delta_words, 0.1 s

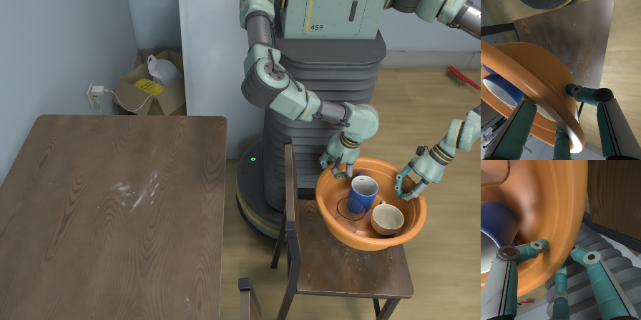R 284 922 840, -14 97 21, -55 -25 80, 14, tips 0 -31 147, 6 4 146, -6 4 146. L 484 952 759, -46 87 -16, 82 49 31, 2, tips 0 16 145, 4 2 144, -5 2 144. Camera 1603, 1 73 69, 100 -1 0

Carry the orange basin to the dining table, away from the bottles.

R left 2 up 69 away 5 cw 2 close 14t500507498i495497497m506496497 L left 5 up 74 near 1 tipnear 1 cw 3 tipleft 2 open 29t500474483i469514472m531513472
